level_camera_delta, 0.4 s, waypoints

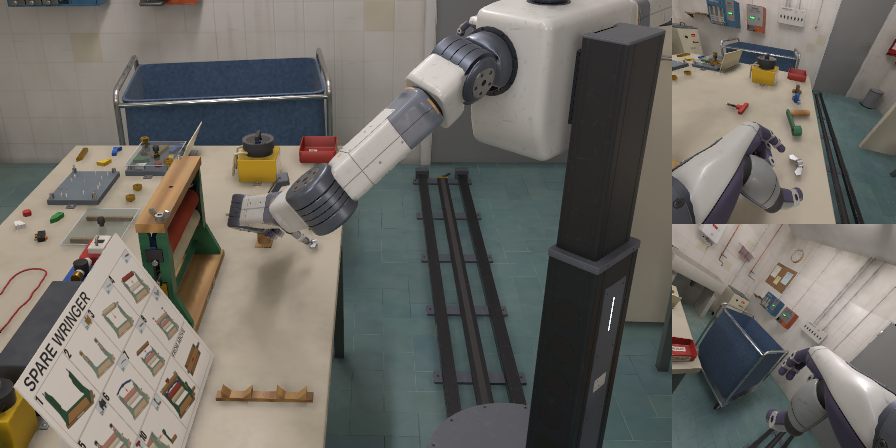R 363 549 2168, -30 87 39, -53 -50 69, 52, tips 15 13 124, 24 80 125, 7 80 125, -10 40 66, -22 39 59. L -100 824 1590, 65 71 27, 38 0 -92, 38, tips 15 -10 124, 15 -83 126, 7 -44 74, -10 -40 66, -21 -39 60. Base. Camera 882, -1 45 89, 100 2 0

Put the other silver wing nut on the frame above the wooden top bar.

Rt500500500i500501500m500500500r500500500l500500500 L520537532498501498501t500500500i500500500m500500500r500500499l500500500 B500500500
